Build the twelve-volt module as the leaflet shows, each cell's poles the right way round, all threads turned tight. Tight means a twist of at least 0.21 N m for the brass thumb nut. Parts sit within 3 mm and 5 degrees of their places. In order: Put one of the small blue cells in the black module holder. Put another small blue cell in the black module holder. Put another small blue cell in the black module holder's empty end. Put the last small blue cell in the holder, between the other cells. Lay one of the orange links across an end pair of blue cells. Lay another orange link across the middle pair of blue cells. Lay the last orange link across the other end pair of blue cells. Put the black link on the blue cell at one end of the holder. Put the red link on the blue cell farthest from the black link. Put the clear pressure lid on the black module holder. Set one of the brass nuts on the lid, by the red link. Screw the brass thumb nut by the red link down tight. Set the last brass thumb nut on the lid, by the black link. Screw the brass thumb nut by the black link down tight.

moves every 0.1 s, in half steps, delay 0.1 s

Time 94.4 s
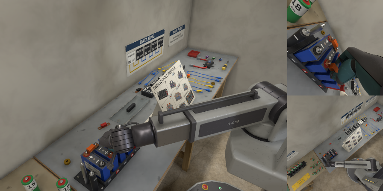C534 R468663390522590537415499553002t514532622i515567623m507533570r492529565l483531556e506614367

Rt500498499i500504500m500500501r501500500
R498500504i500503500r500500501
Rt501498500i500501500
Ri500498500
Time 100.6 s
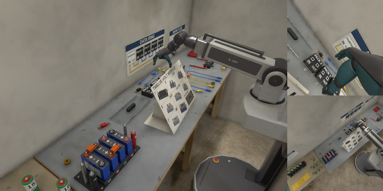C534 R533631546507598519408499538093t515493622i523601620m506602623r491532578l482532570e577587517

R571450582493494501500t500510499i500492502m500489500
R576446588493494501500t500510500i500494502m500489500
R576448588493496501500t500510499i500493501m500489500
R577450589493496501500t500511500i500491501m500489500
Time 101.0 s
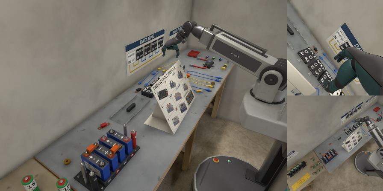C534 R550620564505599514406500534070t515505622i523592622m506589623r491532578l482532570e591577534

R577456589493494501500t500509500i500489501m500488500
R576480588493494501500t500507500i500489500m500489500
R575510589494494500500t500505500i500489500m500495500
R572544586494496500500t500505500i500497500m500496500
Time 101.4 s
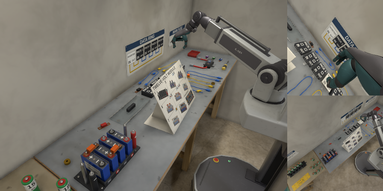C534 R567615584503600509404500529047t515515622i523578623m506576623r491532578l482532570e605572555

R568568579496496501500t500506500i500497500
R565580576496496501500t500497500m500498500
R563580573494496500500t500504499i500493500m500494499r500499497l501500499
R561580571494496500500t500498500i500498500m501500500r500499500l501500501
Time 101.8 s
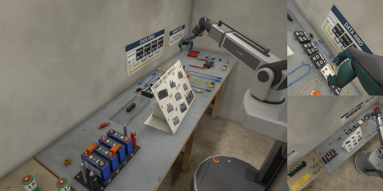C534 R582632601501600505403500526042t515517622i523575623m506573623r491532578l482532570e618586572

R560582570496496501500t500503500m500501500
R556584565496496501500t500499500i500501500m500502500r500500501
R549586558496496501500t500503500m500501500
R535590541497498500500
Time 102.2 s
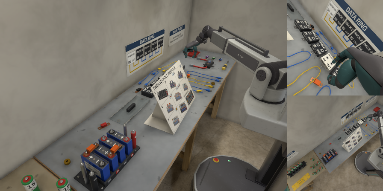C534 R595651615500600500403499523040t515519622i523574623m506574623r491531579l482532570e629602588

R521590527
R511580512
R503566503500500500500
R497540500
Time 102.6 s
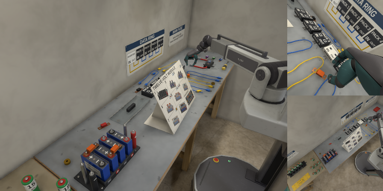C534 R598669619499600500403500522037t515521622i523574623m506574623r491531579l482532570e632617592

R497514500
hold
hold
R499500501
hold
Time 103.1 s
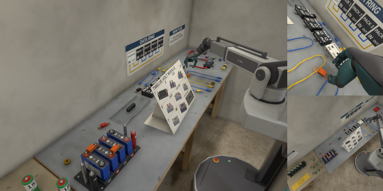C534 R598671619500600500403500522037t515521622i523574623m506574623r491531579l482532570e632618592

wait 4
R497500497
hold
hold
hold
R495528494
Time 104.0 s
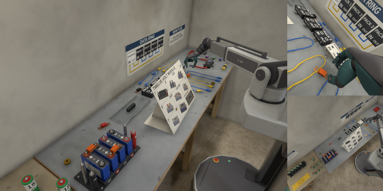C534 R598671618500600500403500522037t515521622i523574623m506574623r491531579l482532570e631618592

R492554488
R492564488
R495562491501500499500
R496556496
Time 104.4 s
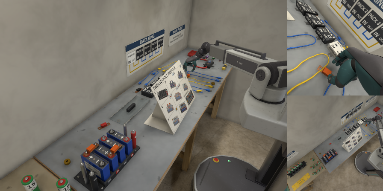C534 R597682616500600500403500522037t515521622i523574623m506574623r491531579l482532570e630629590

R499548499
R500528500
R499510501
hold
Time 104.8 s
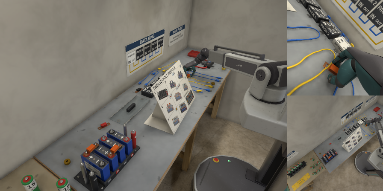C534 R597690616500600500403500522037t515521622i523574623m506574623r491531579l482532570e630635590

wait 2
Rt500503500i500496500m500497500
Rt500506500i500493500m500494500
Rt500510500i500490500m500490500
Rt500512500m500488500
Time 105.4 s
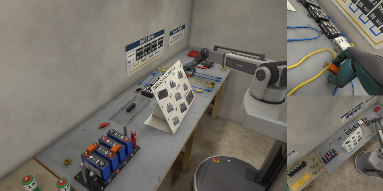C534 R597690616500600500403500522033t515522622i523569623m506570623r491531579l482532570e630635590

Rt500513499i500494499m500496500
Rt500507499i500495499m500496500
Rt500508499m500497500
Rt500508499m500497500
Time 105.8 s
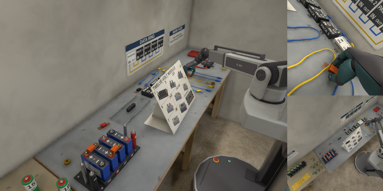C534 R597690616501600500403501522021t515526623i523561622m506562623r491531579l482532570e630635590

hold
Rt500505499i500503501
Rt501513496i500499500m500495498r500499497l500500499
Rt501521493i499494499m499491497r500499496l501499497
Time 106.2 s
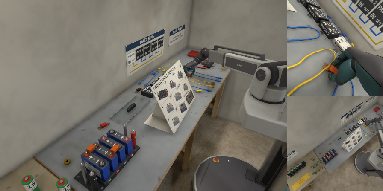C534 R597690616501600500403501522020t515526623i523562623m506561623r491531579l482532570e630634590

Rt502526490i499491497m499490495l502499496
Rt502524491m499490495r500499496l502499496
Rt502525491i499491498m499489495r500499496l502500496
Rt502524492r500499496l501499496
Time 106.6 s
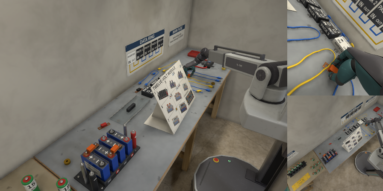C534 R597690616501600500403501522016t516529622i523561622m506559622r492530575l483531566e630635590

Rr500499496l501499496
Rr500499496l501499496
Rt501522492i499492498m500490496r500499496
R497488500t501520493i499494498m500491496r500499496l500500498
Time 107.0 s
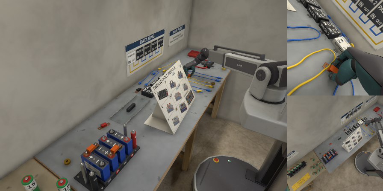C534 R597690616501600500403501522016t515529622i524560622m505559622r492529570l484530561e630635590

R497458500t501519494m500492497r500499496
R499424501t501517495i499495499r500499496l500501499
R500402500m500492497r500500496l500501499
R493394495t501516495l500501499
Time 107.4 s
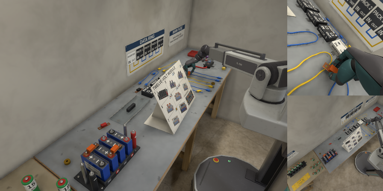C534 R596678616500600501403500522016t515529623i523560622m506560623r492528567l483530558e630622589

R481390488i499495499m500492497l500501499
R462404472500502500500t501515495i499496499r500501498
R439426453500504500500r500501498
R417452437497504500500t501514496m500493497r500501498
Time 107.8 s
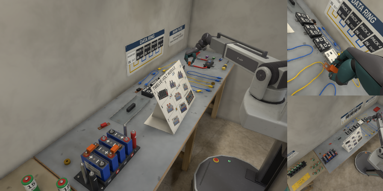C534 R591656611500600501403500523016t515529623i523561622m506560623r492528565l483531556e624604582

R407476430499506501500m500492497
R402492424500506500500t501515496
R402496421500504500500
R405498418499504501500
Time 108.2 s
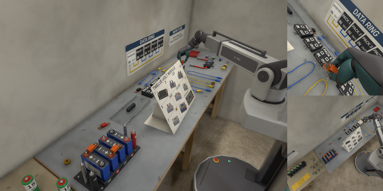C534 R570651595501600500404501527016t515529623i523561622m507560623r492529564l483531556e607601567

R410498414500506503500
R418498409501506501500t501513496
R425498401500506500500i500496499m499493497
R428498398499506501500t501512496
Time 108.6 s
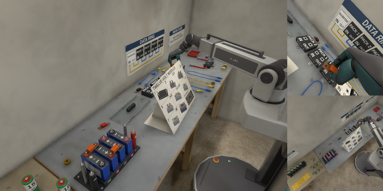C534 R551650575501600501405501531016t515529623i523561622m507560623r492529564l483531556e592601547

R430496399499506501500i500497499
R432496400499506501500
R430498399499506501500
R430498399500506500500t500513496i499496499
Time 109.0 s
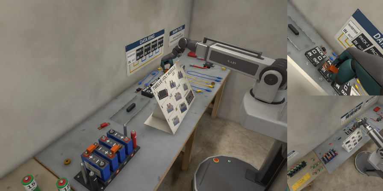C534 R536650552501600500407500536016t515529623i524561623m506560623r492529564l483531556e580601527

R430498399500506500500t500514496i499495499m500492497
R430498399499506501500
R430498399499506501500t501516495i499494499m500491496
R430498401499506501500
